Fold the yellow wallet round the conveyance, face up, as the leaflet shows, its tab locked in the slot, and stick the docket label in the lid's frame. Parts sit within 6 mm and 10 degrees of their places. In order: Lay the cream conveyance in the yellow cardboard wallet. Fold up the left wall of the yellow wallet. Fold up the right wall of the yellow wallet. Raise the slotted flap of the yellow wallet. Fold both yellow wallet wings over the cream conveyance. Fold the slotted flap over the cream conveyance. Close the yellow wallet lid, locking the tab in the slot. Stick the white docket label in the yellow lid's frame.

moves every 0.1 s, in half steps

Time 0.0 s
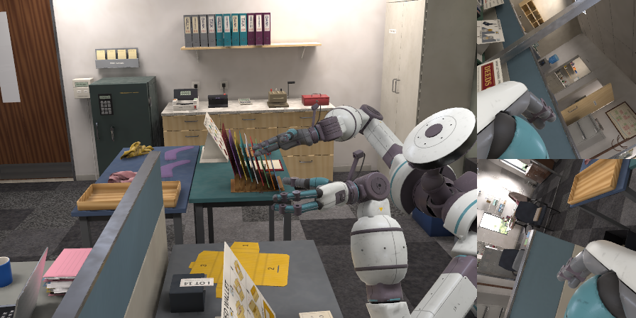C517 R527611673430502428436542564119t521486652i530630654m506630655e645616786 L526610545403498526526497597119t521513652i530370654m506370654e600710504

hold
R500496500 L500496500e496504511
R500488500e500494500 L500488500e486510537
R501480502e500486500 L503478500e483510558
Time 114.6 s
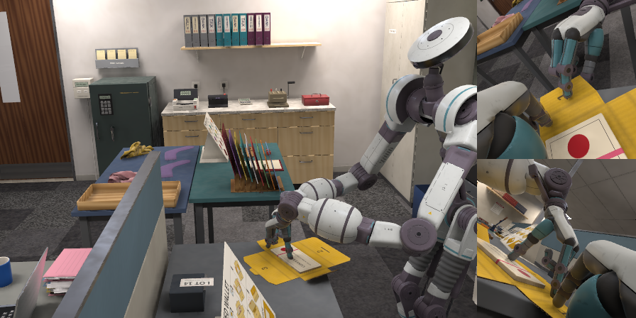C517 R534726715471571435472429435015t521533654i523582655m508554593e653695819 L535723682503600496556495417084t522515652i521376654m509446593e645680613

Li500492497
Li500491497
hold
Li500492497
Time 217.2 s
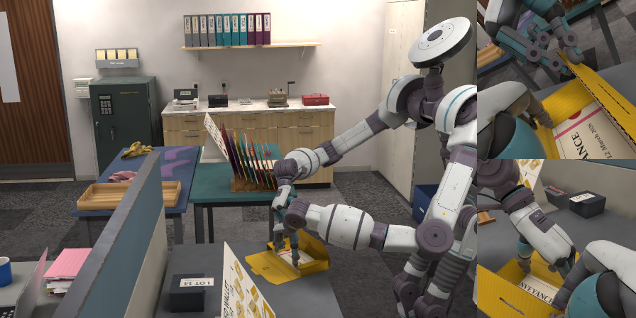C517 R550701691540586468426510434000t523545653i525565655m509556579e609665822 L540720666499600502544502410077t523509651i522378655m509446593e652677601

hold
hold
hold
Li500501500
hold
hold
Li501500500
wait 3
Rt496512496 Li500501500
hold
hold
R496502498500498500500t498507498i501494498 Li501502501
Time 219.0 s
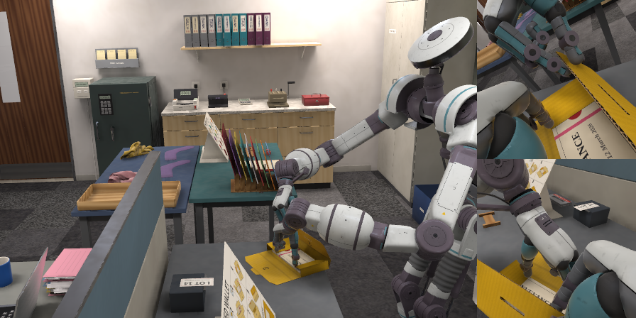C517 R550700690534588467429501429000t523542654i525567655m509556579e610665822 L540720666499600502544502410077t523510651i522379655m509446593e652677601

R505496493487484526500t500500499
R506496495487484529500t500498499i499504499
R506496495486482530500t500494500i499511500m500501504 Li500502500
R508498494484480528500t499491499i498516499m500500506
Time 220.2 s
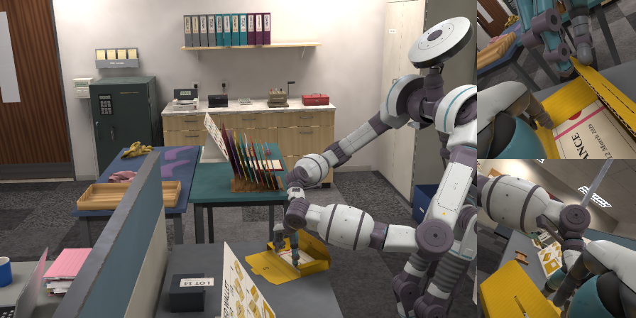C517 R555698687493583445480445419022t521527653i523584655m509555592e622669832 L540720666499600502544502410077t523510651i522380655m509446593e652677601

R513518497486482527500t499504500
R514522499486482527500t499504500 Li501504501
R516528497487484526500
R512532496490488519500t500502500 Li501503501
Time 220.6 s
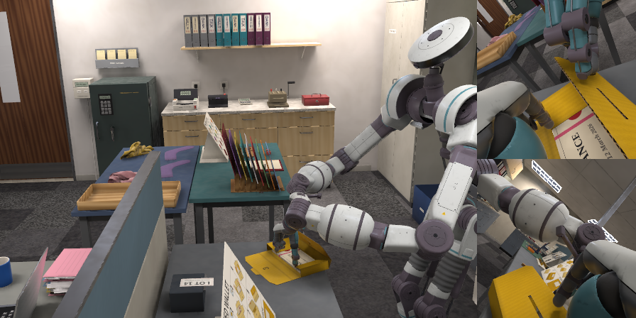C517 R558702687484575436502436424017t521532653i523584655m509554593e631677830 L540720666499600502544502410077t523510651i522379655m509446593e652677601

R506532495493492513500 Li501503500
R497526490496494508500 Li501502500
R486520486
R480514485t500497501 Li501503501
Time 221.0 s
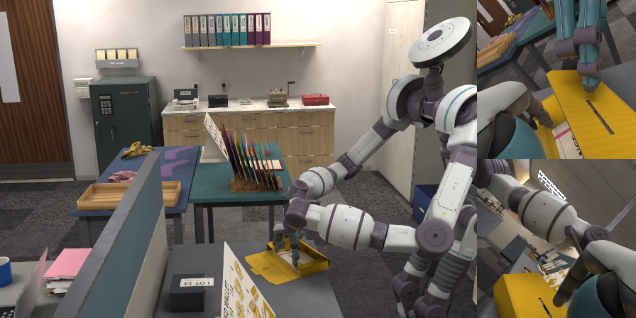C517 R558706685482573434508434425015t521533653i523584655m509554593e635683825 L540720666499600502544502410077t523510651i522379655m509446593e652677601

R483514488 Li501504501
R489510493t501496501
hold
Rt501495500 Li501505501
hold
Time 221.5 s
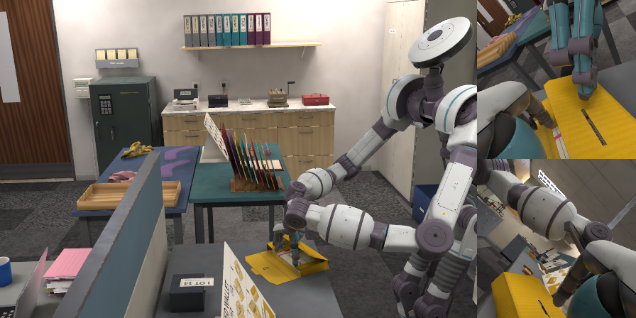C517 R555707684482573434508434425016t521533653i523584655m509554593e634684823 L540720666499600502544502410077t523510651i522379655m509446593e652677601

Li501506502
Rt501494501
Li501506501
Rt501494501 Li501505501
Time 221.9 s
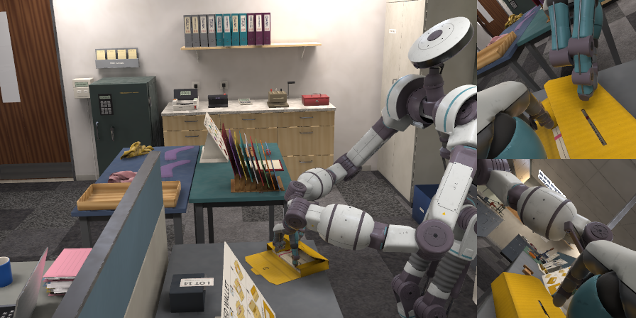C517 R556707684482573434508434425017t521532653i523584655m509554593e634684823 L540720666499600502544502410077t523510651i522379655m509446593e652677601

Rt501494501 Li501504501
hold
Rt501494501
Li500503500
Rt501493502 Li500502500
hold
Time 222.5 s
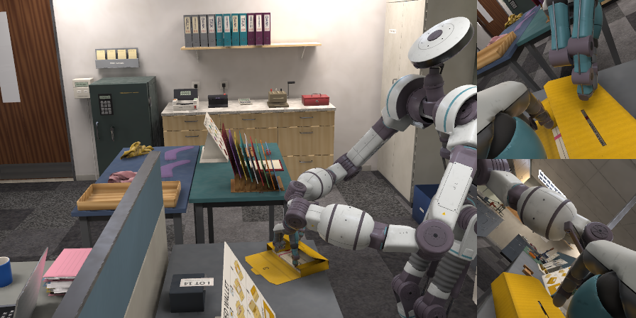C517 R556707684482573434508434425018t522531653i523584655m509554593e634684823 L540720666499600502544502410077t523510651i522379655m509446593e652677601

hold
Li501503501
hold
Rt500494500
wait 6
R496510498
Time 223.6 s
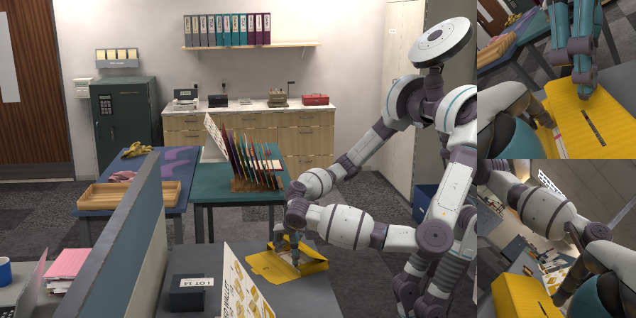C517 R555707684482573434508434425018t522530653i523584655m509554593e634684823 L540720666499600502544502410077t523510651i522379655m509446593e652677601

R495516497
R493520495t499495501 Li501502500
R495524494
R496524495
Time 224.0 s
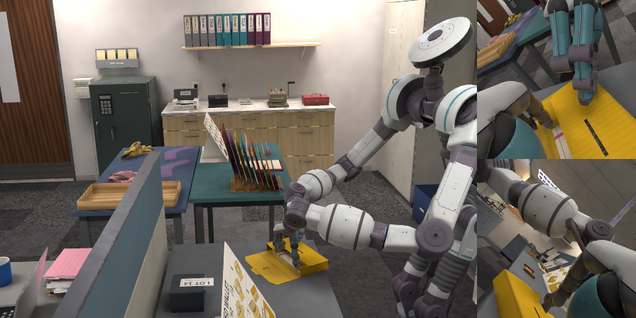C517 R555709684482573434507434425016t521532653i523584655m509554593e634684822 L540720666499600502544502410077t523510651i522379655m509446593e652677601

R497522497e501504494 Li501505502
R496520495t499491502 Li501506502
R496518495t500489502 Li501505501
Rt500488502 Li501503501
Rt501486502 Li501503500
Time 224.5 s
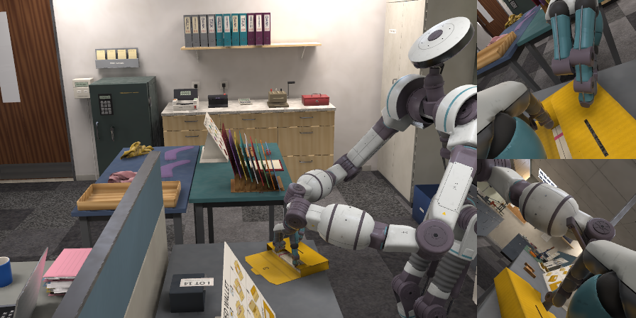C517 R555709684482573434508434425013t521536652i523584655m509554593e633684822 L540720666499600502544502410077t523510651i522379655m509446593e652677601

Rt501485502
Rt501484502 Li501502500
Rt501483502 Li501504501
Li501506502
Rt501482503
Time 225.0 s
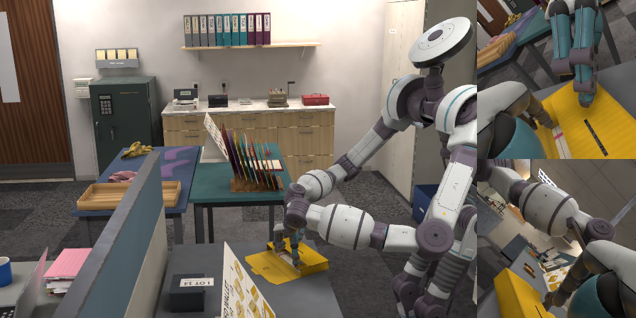C517 R555709684482573434508434425014t521535652i523584655m509554593e633684822 L540720666499600502544502410077t523510651i522379655m509446593e652677601

Rt502481503 Li501505501
hold
Rt502480502 Li502504501
hold
Rt502479502 Li502505502
Rt502479502 Li502504501
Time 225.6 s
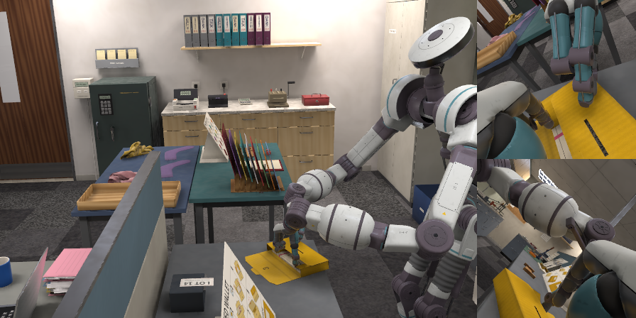C517 R555709683482573434508434425015t521534653i523584655m509554593e633684822 L540720666499600502544502410077t523510651i522379655m509446593e652677601

Rt502478502
hold
Rt502477502 Li501503501
hold
Rt502476502
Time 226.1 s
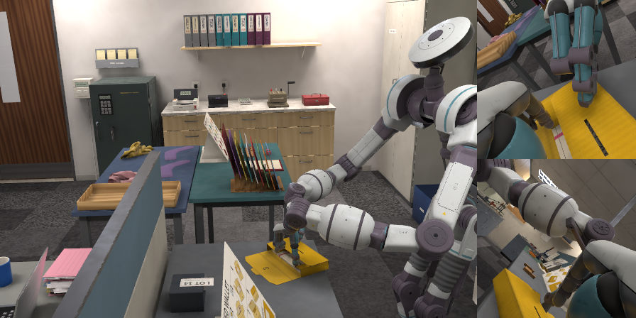C517 R555709683482573434508434425016t521533653i523584655m509554593e633684822 L540720666499600502544502410077t523510651i522379655m509446593e652677601

hold
Rt502475502 Li501502500
Rt502475501
Li501501500
Rt503474501 Li501502501
L502522499i501503501
R497524500 L502518499
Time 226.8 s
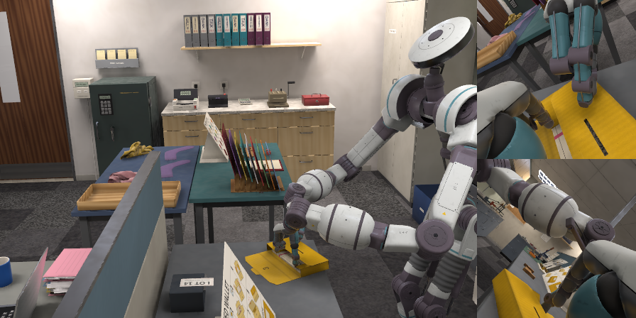C517 R555709683482572434508434425017t521532653i523584655m509554593e633684822 L540720666499600501544502410077t523509651i522379655m509446593e652677601

R497526500 L502510499
R498528501t502474502 L500498497i501502500
R500528500 L497484497
Rt502472502 L495466497t500501501i500495499
